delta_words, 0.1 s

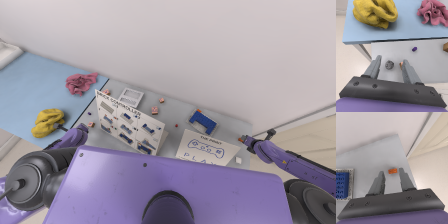R 465 690 155, 24 87 43, 87 0 -49, 40. L -539 685 216, -56 72 42, 60 0 80, 58. Base. Head 8 64. Camera 769, 0 90 44, 100 0 0

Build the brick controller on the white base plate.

R right 4 down 10 away 8 tipaway 2 tipright 1 open 17 L right 0 B500500500
